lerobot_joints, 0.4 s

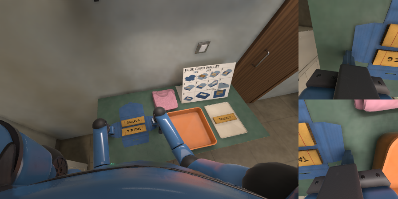R joints -28 6 82 -1 -87 7, 433 -33 14, 3 0 -100, 36 -93 1, 0. L joints 19 -15 104 0 -87 -7, 334 305 16, 3 2 -100, 20 -98 -1, 0. Torso joints 797. Base. Camera 101 6 889, 54 4 -84, 7 -100 0
{"right_j1.pos": -27.7, "right_j2.pos": 6.0, "right_j3.pos": 82.4, "right_j4.pos": -0.8, "right_j5.pos": -86.9, "right_j6.pos": 6.5, "right_grip.pos": 0, "left_j1.pos": 19.1, "left_j2.pos": -14.7, "left_j3.pos": 103.9, "left_j4.pos": -0.4, "left_j5.pos": -87.1, "left_j6.pos": -7.3, "left_grip.pos": 0, "t1.pos": 796.9, "forward.pos": 0.0, "left.pos": 0.0, "turn_left.pos": 0.0}

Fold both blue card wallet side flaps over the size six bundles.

{"right_j1.pos": -30.0, "right_j2.pos": -1.4, "right_j3.pos": 92.2, "right_j4.pos": -3.3, "right_j5.pos": -78.0, "right_j6.pos": 11.6, "right_grip.pos": 0, "left_j1.pos": 18.8, "left_j2.pos": -22.1, "left_j3.pos": 110.5, "left_j4.pos": 0.4, "left_j5.pos": -74.9, "left_j6.pos": -4.3, "left_grip.pos": 0, "t1.pos": 797.1, "forward.pos": 0.1, "left.pos": 0.0, "turn_left.pos": 0.0}
